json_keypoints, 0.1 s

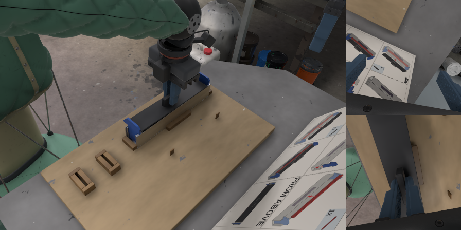R 617 121 84, 0 -3 -100, 98 -22 0, 9. L 858 267 282, 0 0 -100, 0 100 0, 110. Camera 868 -311 581, -33 58 -75, 85 53 5
{"right": {"points": [617.3, 124.1, 204.4, 602.7, 124.0, 84.4, 631.1, 117.5, 84.5]}, "left": {"points": [858.2, 267.1, 401.9, 857.9, 332.1, 281.9, 858.0, 202.1, 281.8]}}

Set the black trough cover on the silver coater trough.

{"right": {"points": [617.6, 125.6, 203.3, 607.8, 125.2, 83.2, 627.3, 120.8, 83.3]}, "left": {"points": [858.1, 267.0, 401.8, 857.9, 332.1, 281.9, 858.0, 202.1, 281.8]}}
